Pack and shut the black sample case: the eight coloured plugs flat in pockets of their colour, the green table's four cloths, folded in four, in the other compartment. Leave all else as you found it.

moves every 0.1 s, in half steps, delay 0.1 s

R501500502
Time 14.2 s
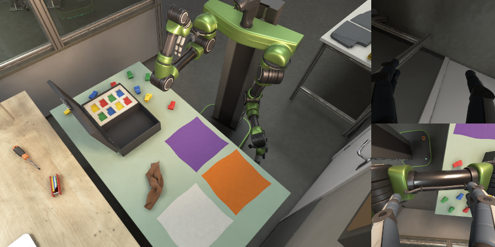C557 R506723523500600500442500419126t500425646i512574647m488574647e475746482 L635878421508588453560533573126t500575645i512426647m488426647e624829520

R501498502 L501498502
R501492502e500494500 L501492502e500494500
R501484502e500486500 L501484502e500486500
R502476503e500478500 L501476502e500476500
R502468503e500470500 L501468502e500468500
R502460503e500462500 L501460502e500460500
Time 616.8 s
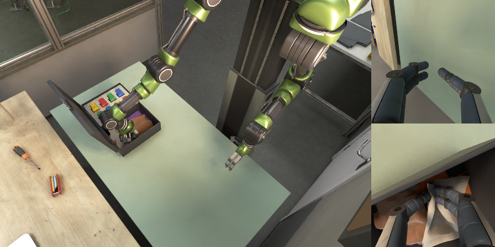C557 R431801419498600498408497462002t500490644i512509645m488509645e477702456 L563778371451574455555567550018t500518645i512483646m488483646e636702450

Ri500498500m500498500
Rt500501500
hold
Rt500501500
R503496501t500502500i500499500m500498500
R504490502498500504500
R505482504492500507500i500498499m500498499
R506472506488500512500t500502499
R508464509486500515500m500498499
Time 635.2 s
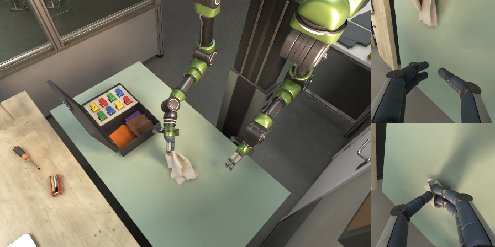C557 R488778390502589455510545589000t500491644i512507646m488508646e532720502 L563778372451574455555567550018t500518645i512483646m488483646e636702450

R459522564514532473500
R458520563512532474500
R465516554513526478500
R470512544509520483500
R483508526505512490500
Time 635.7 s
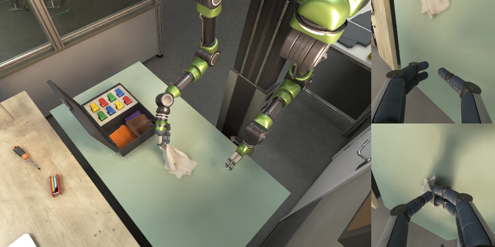C557 R480783402510592461536533587000t500491644i512506646m488507646e536719503 L563778372451574455555567550018t500518645i512483646m488483646e636702450

hold
hold
hold
R500498500
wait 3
L488500507503498498500
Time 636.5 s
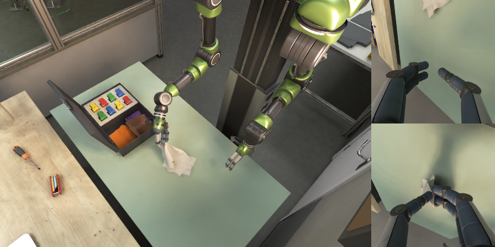C557 R478783405512592462540530586000t500491644i512506646m488507646e537719502 L563778372451574455555567550018t500518645i512483646m488483646e636702450

L473502514507496496500
L452504522514494492500
L435506528519492489500
L426510533521492485500
L420512534523490484500
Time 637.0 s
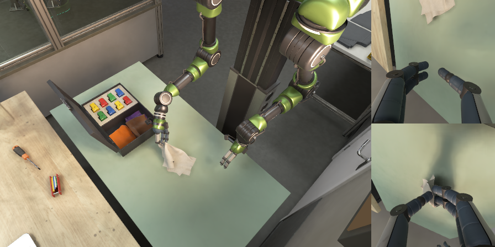C557 R478783405512592462540530586000t500491644i512506646m488507646e537719502 L556779375456580459556560557018t500518645i512483646m488483646e640706439

L420516537523490484500
L420518537524490486500
L421520536524490486500
L423522535526490484500
L423524535525490483500
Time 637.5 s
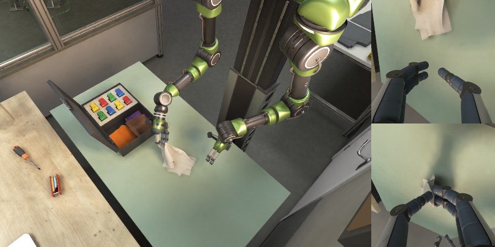C557 R478783405512592462540530586000t500491644i512506646m488507646e537719502 L540783383468590469557544569018t500518645i512483646m488483646e629715420

L425528534526488482500
L426532533524488481500
L428536532524486481500
L430542531524486481500
L433544529524486481500
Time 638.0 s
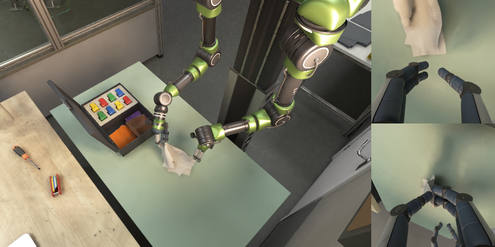C557 R478783405512592462540530586000t500491644i512506646m488507646e537719502 L525790390483597483555524580018t500518645i512483646m488483646e609720411

L445540524520488483500
L458532519516492488500
L475520513509496492500
L490508506505498497500
hold
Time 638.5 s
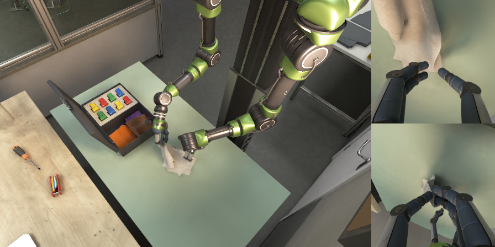C557 R478783405512592462540530586000t500491644i512506646m488507646e537719502 L515797394494600494551509586018t500518645i512483646m488483646e591721405

hold
hold
hold
L502512503494508506500
L502524508487514510500
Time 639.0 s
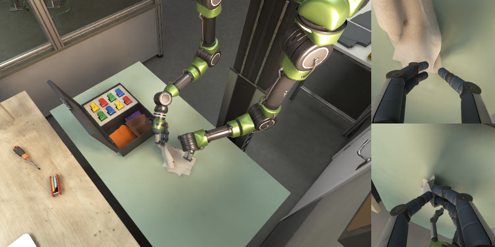C557 R478783405512592462540530586000t500491644i512506646m488507646e537719502 L515797394493600494551509585018t500518645i512483646m488483646e591721405

L504532511485514514500
L505532509485508514500
L504528507488504512500
L505522504
L504518502496500505500
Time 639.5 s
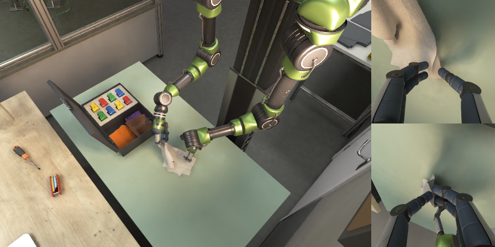C557 R478783405512592462540530586000t500491644i512506646m488507646e537719502 L515803395485598486555520581018t500518645i512483646m488483646e595721407

L501512502
hold
L501502502
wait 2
L500502500508500493500i500499500m500499500
L499502498513500487500t500498500i500502500m500502500
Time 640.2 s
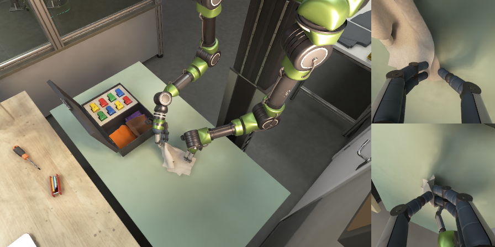C557 R478783405512592462540530586000t500491644i512506646m488507646e537719502 L516805395483597485555522581018t500518645i512483646m488483646e596721407

L499502498512500486500
L499502498510500489500t500496499i500504499m500504499
Lt500496499i500504499m500504499
Lt500496499
Lm500503499
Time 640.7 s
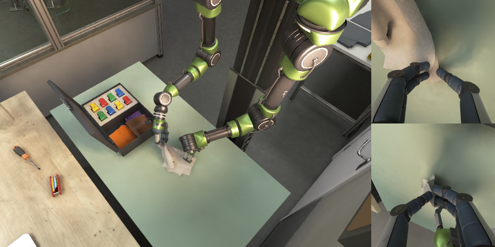C557 R478783405512592462540530586000t500491644i512506646m488507646e537719502 L515806395491599492556512582011t500514644i512486646m488486646e590721405

Lt500498500i500502500
Lm500502500
Lt500498500i500502500
Lt500498499m500502500
Li500502500
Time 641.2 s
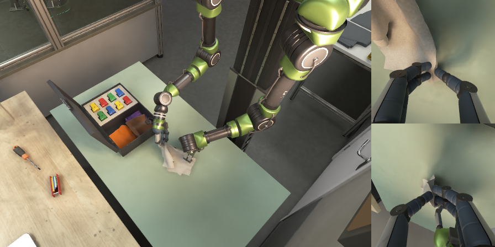C557 R478783405512592462540530586000t500491644i512506646m488507646e537719502 L515806395491599492556512582005t500511644i512489645m488489645e590721405

Lt500498500m500502500
Lt500499500
Lt500499500i500501500
Lt500499500i500502500m500502500
hold
Lt500498500
hold
L502496499498500501500i500502499m500502499
R499496498 L501490495497500502500t500498499
R498494497 L501480486496500505500
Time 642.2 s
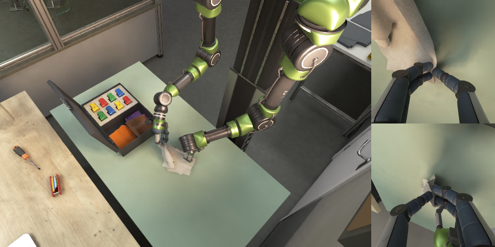C557 R478783405512592462540530586000t500491644i512506646m488507646e537719502 L515805395491599491556512582000t500508644i512492646m488492645e590721405

R496490493501502502500 L500470477494500509500
R497488490 L497462472492498510500
R497486490499502503500 L497460469490498511500
R497486490 L496458467490498511500
R497486490499502503500 L496458467490500511500
